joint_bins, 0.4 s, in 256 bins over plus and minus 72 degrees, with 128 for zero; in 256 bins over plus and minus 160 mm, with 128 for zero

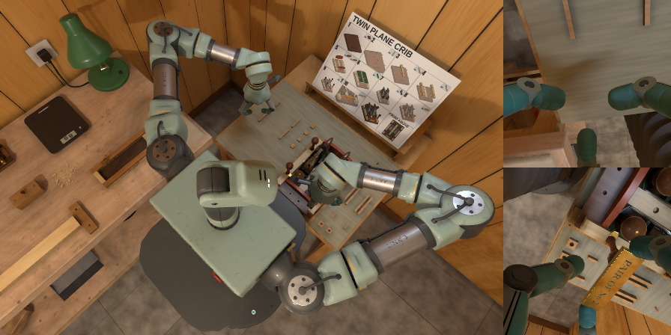R joints 105 26 -111 140 -116 84 -93, 309 -99 175, 0 -1 -100, 100 -1 0, 57, tips 0 -12 147, 42 25 146, -42 24 146. L joints 97 57 -107 118 -120 94 -38, 427 286 150, 0 0 -100, 34 -94 0, 40, tips 0 28 133, 24 -14 132, -24 -14 133. Torso joints 427. Base. Camera -53 -159 1153, 28 27 -92, 70 -72 0

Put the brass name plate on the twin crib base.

109 106 118 117 106 126 146 74 128 128 128 128 128 128 128 128 128 128 128 128 128 128 128 128 72 128 128 128 128 128 128 128 128 128 128 128 128 128
